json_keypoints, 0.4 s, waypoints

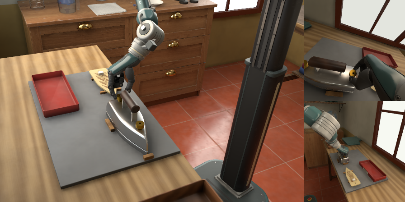R 481 -140 94, 13 28 -95, 91 -42 0, 6, tips 16 34 123, 15 66 125, 7 44 67, -10 40 59, -21 39 54. Base. Camera 946 622 669, -51 -66 -55, -81 59 5
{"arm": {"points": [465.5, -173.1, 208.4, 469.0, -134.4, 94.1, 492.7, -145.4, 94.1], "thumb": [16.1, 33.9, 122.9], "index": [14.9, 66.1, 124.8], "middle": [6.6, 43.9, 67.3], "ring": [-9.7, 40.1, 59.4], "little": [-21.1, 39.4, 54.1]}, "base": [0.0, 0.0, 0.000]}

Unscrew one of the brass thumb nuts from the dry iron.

{"arm": {"points": [471.3, -176.0, 208.8, 471.6, -137.1, 94.9, 490.8, -142.7, 94.8], "thumb": [20.9, 74.6, 99.3], "index": [25.9, 18.0, 95.8], "middle": [6.6, 43.9, 63.3], "ring": [-9.8, 40.6, 57.6], "little": [-21.2, 40.6, 51.3]}}
